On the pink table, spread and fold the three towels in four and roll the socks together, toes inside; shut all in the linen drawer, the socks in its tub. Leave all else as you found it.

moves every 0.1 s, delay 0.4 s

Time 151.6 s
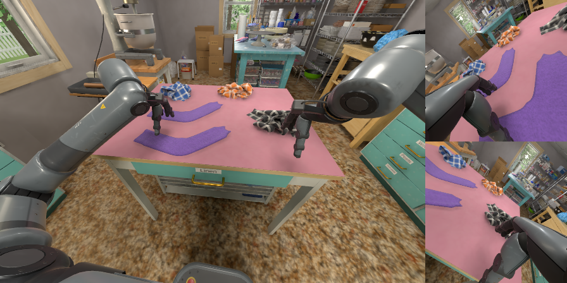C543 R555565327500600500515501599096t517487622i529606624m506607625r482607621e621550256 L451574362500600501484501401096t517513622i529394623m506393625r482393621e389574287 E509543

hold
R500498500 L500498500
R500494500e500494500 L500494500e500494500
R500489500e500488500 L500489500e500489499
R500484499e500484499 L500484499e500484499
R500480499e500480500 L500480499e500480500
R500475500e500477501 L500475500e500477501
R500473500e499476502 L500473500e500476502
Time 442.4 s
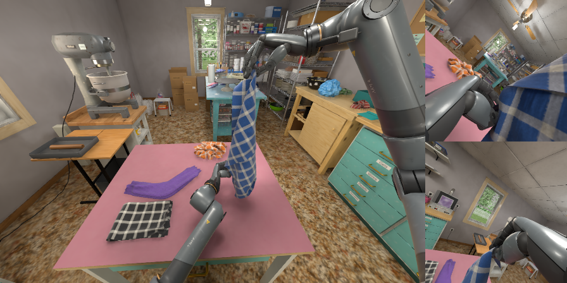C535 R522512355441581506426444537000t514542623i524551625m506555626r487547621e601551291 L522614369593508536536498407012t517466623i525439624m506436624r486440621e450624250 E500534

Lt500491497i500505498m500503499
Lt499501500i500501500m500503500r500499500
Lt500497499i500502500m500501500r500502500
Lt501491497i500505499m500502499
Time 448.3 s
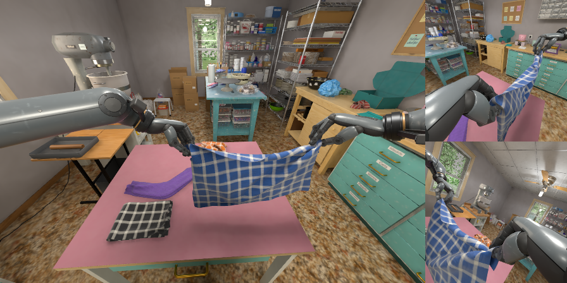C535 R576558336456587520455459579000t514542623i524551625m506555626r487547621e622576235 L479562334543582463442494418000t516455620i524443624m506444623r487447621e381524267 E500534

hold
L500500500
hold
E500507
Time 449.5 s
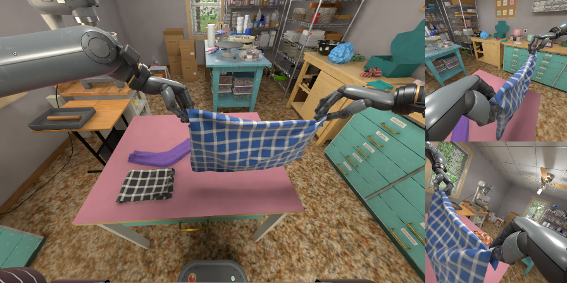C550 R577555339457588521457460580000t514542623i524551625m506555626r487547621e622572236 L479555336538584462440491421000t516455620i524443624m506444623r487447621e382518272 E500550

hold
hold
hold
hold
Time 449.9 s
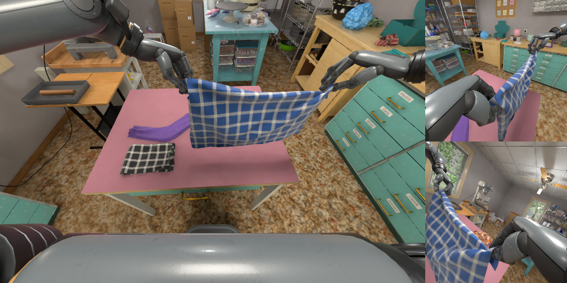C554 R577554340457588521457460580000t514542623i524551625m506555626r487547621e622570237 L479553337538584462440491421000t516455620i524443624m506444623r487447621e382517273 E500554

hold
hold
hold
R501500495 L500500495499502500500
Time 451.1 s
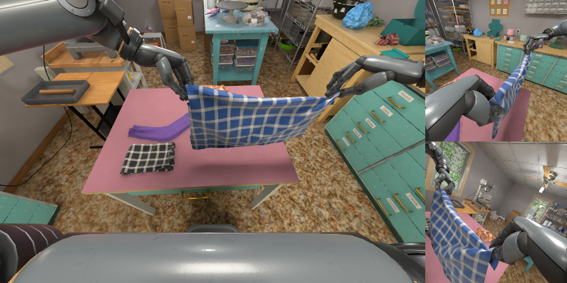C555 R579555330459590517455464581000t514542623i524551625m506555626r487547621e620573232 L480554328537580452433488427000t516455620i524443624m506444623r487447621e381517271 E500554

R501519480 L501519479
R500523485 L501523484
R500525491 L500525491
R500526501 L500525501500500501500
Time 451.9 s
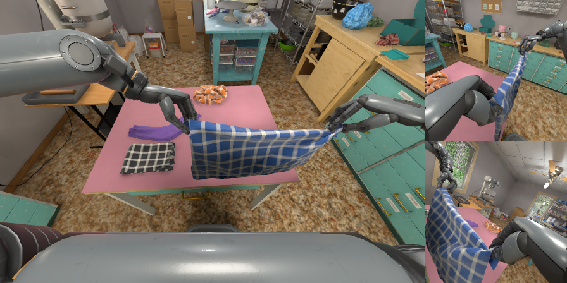C554 R580570315460591514453466582000t514542623i524551625m506555626r487547621e611586217 L481570312535577447429485431000t516455620i524443624m506444623r487447621e377519265 E500554

R500521518502502500500 L499521518501497503500
R499521518502502499500 L499521518501497504500
R499521519502502499500 L499521519501497505500e507501515
R499520519503502500500 L499520520501497505500e507502515
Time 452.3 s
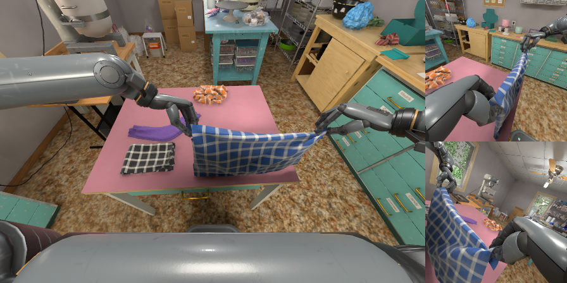C555 R580581323460590517454465582000t514542623i524551625m506555626r487547621e610587217 L481580320533579448432482429000t516455620i524443624m506444623r487447621e379522272 E500554

R499520520504502500500 L499519520502496505500e508504515
R499520520504502499500 L499520520501496506500
R499519520503502499500 L499519520501496506500
R499519520503502500500 L499519520502495506500
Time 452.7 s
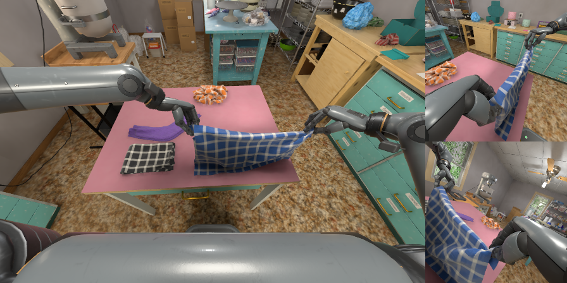C555 R579590332461590521456462582000t514542623i524551625m506555626r487547621e610589220 L480589329530581450437478426000t516455620i524443624m506444623r487447621e382524279 E500554

R499519520504502500500 L499519520502495506500
R498519520504502500500 L499519521501496506500
R498519520504502499500 L499519521501496506500
R499519521503503499500 L499518521502495506500
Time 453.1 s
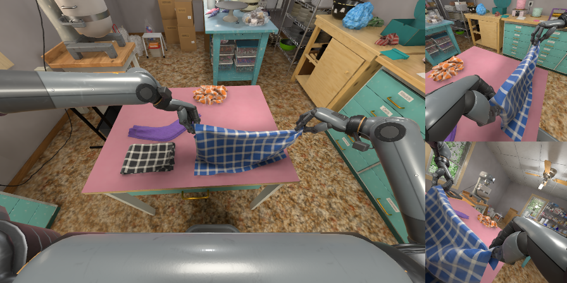C555 R579599341462589526458458581000t514542623i524551625m506555626r487547621e609592225 L480598338526585453444474421000t516455620i524443624m506444623r487447621e386526286 E500554

R499518521503503500500 L499518521502495506500
R499517521504502500500 L500518521501496506500
R499518521504502499500 L499518521501495507500e517502516
R499518521504503500500 L499517522502495507500e517502515
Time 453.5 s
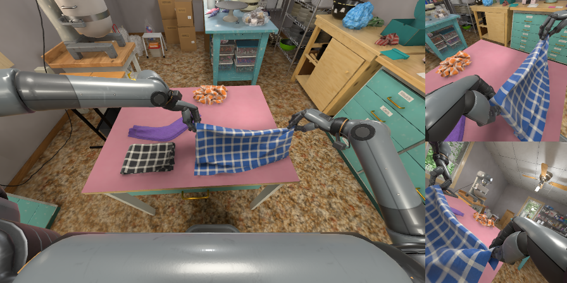C555 R578607351464587532461454580000t514542623i524551625m506554626r487547621e606595230 L479607347521587456452470418000t516455620i524443624m506444623r487447621e391529293 E500554

R499518521504503500500 L500517522502495507500
R498518521504502499500 L499518521501495507500
R498518521504502499500 L499518522502496506500
R499519521504502500500 L499519521502496506500
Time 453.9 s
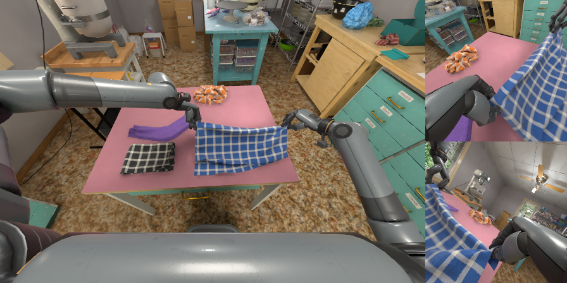C555 R578615361465585538463450578000t514542623i524551625m506554626r487547621e603599236 L479615357515590459461467414000t516455620i524443624m506444623r487447621e398531300 E500554

R499519520503502500500 L499519520501496505500
R499517517502502500500 L500517518501497504500
R499515514502502500500 L500515515501498503500
R499512511 L499512511501498503500
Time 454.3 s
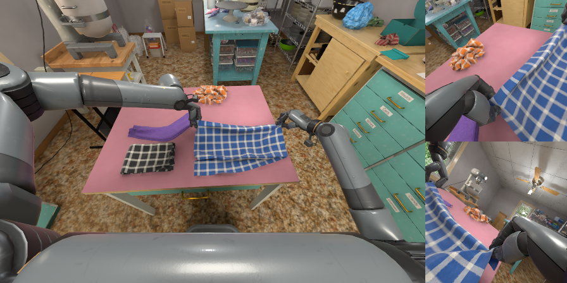C555 R578623371466583544465445576000t514542623i524551625m506554626r487547621e599602244 L479623367509592461470465411000t516455620i524443624m506444623r487447621e406535306 E500554

R499508507501500499500 L499508507
R500503503501500499500 L500504503
hold
L500499500501500500500
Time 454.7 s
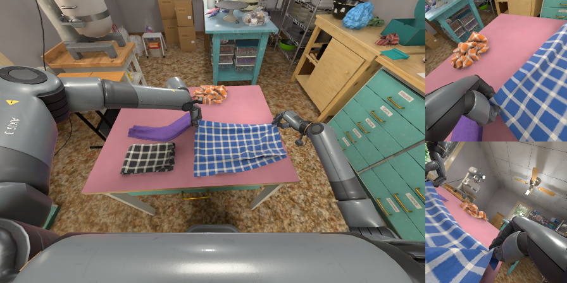C555 R577630378467582547467444576000t514542623i524551625m506554626r487547621e596604249 L478630374506592462475464410000t516455620i524443624m506444623r487447621e412540309 E500554

hold
R500500500
hold
R499500502
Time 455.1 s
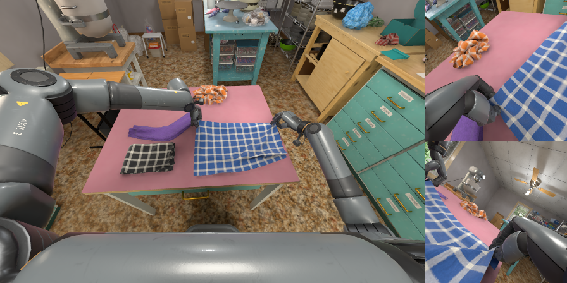C554 R577631379468582547467443575000t514542623i524551625m506554626r487547621e596604250 L478631375506593462476465410000t516455620i524443624m506444623r487447621e413541310 E500554

R499500505
R499500508 L499500500
R499500512 L499501501
R499500516 L500502502
R498501518 L500503502
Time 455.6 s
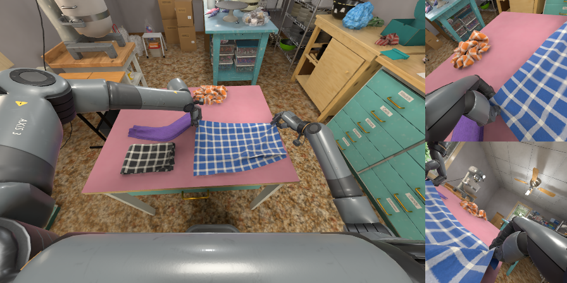C554 R577631379468582547467443575000t514542623i524551625m506554626r487547621e595604251 L478631375506593463476465409000t516455620i524443624m506444623r487447621e413541310 E500554

R499504515 L500504503
R500507509 L500506503
R500509503 L500507501e504501502
R500508500 L500506500
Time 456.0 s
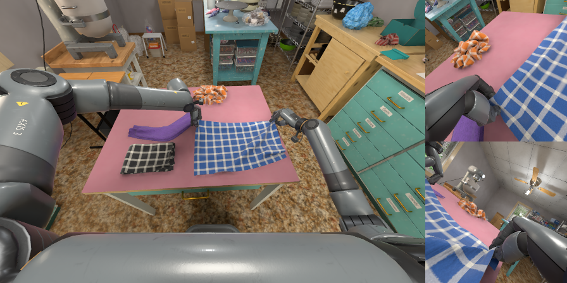C554 R577631385468582547467443575000t514542623i524551625m506554626r487547621e594603258 L478632375506593463476465410000t516455620i524443624m506444623r487447621e413542310 E500554

R500505499 L500504500
R500502499
L499500500
hold
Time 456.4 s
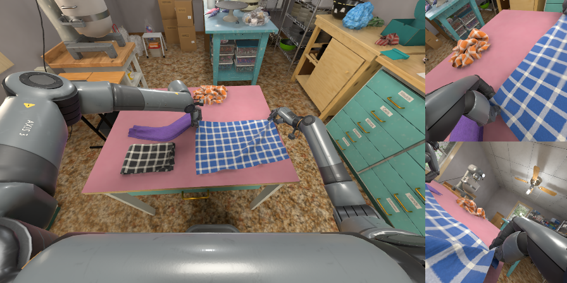C555 R576635389468582547467443575000t514542623i524551625m506554626r487547621e593604261 L478635376506593462476465410000t516455620i524443624m506444623r487447621e415543310 E500554

hold
R500500500t507533483i498479490 Lt505477488
Rt506523489i499486493m500492495r500503500 Lt504485493i499513495m500504499r500499500
Rt504506497i500501499m500499498r499508500 Lt502500501i500504499m500500501r500496500
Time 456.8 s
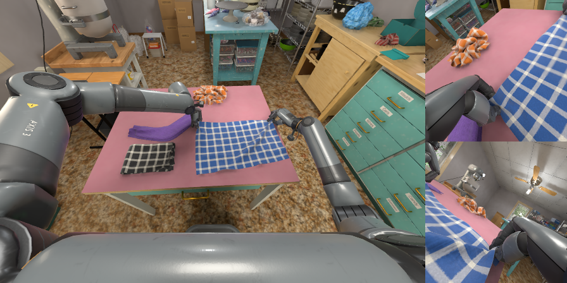C555 R576636389468582547467443575000t514542623i524551625m506554626r487547621e593604260 L478635376506593463476465410000t516455620i524443624m506444623r487447621e415543310 E500554

Rt503494500i501509501m500504499r499506499 Lt501509503i500499500m500498501r500495500
Rt503493501i501507500r499508500 Lt501510503m500498501r500496500
Rt502492501i500505499m500504500 Lt501510502i500499500m500498501
Ri500501499m500501500 Lt500504501r500499500
Rt500494501
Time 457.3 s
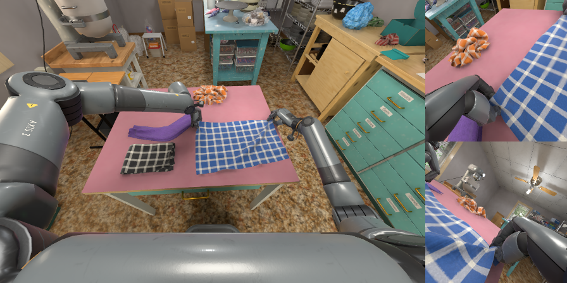C554 R576636389468582547467443575000t515541623i524555625m506556625r487553621e592604261 L478635376506593463476465409000t516457622i524443624m506443624r487444621e415543310 E500554

Rt500491501i500502500m500502500r500503500 Lt500502500i500497500m500497500r500496500
Rt500491501m500503500
Rt500490501
Rr500501500
Rt499488501i500503500m500503500r500504500 Lt500503500i500497500m500497500r500497500
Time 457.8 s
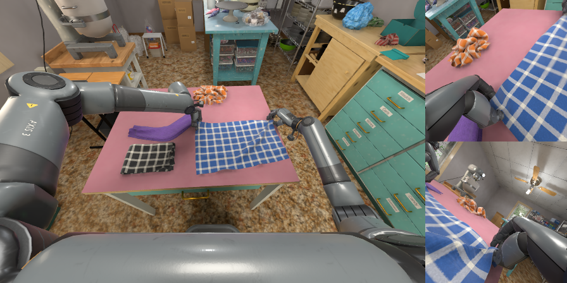C554 R576635389468582548467443575005t517537623i525559624m506558625r486558621e593604261 L478635376506593463476465409008t517466624i524442624m506441625r486442621e415543310 E500554

Rt499488502 Li500497500
Rt499487502
hold
Rt499484502i500504500m500504500r500503500 Lt500503500i500497500m500497500r500498500
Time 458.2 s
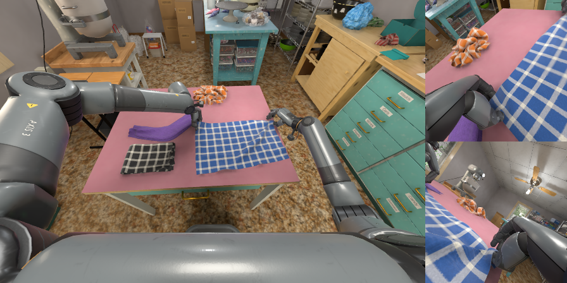C554 R576635389468582548467443575012t518533622i525562624m506562625r486562621e593604261 L478635376506593463476465409013t517468624i525439624m506438625r486438621e415543311 E500554

Rt499484502 Lt500503500i500496500r500497500
Rt498483502
hold
Rt498483502
hold
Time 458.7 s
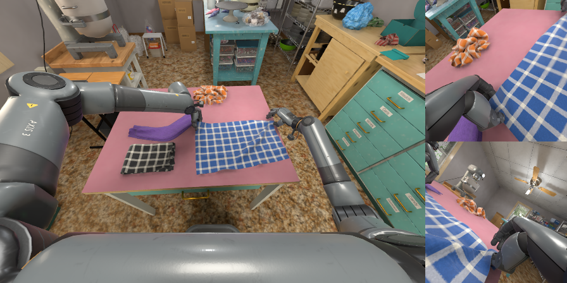C554 R576635389468582548467443575019t518530623i525566624m506566625r486566621e593604261 L478635376506593463476465409020t517472624i525435624m506435625r486435621e415543311 E500554

Rt498483502
hold
Rt498483502
hold
Rt498483501
L501500501
L502500501
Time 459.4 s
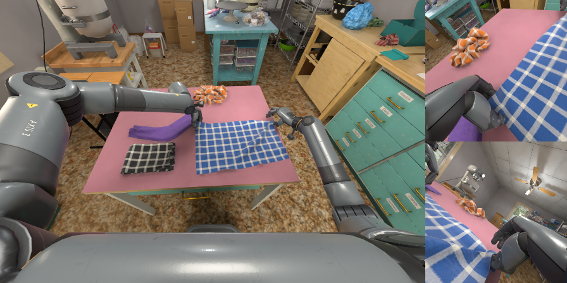C554 R576634389468581548467443575024t517527623i525567624m506567625r486567621e593604261 L478635376506593463476465409024t517473624i525433624m506433625r486433621e415543311 E500554

Rt498483501
hold
Rt497483502
Rt498483502r500501500
R504507498 L499500503t500501500m500499500r500499500
R508507496t498482501i500501500m500501500r500502500 L497498507t500500499r500500499
R514507495t497480501i500503500m500503500r500502500 L494496510t500503500i500497500m500497500r500497500
R520507494m500502500 L492493511
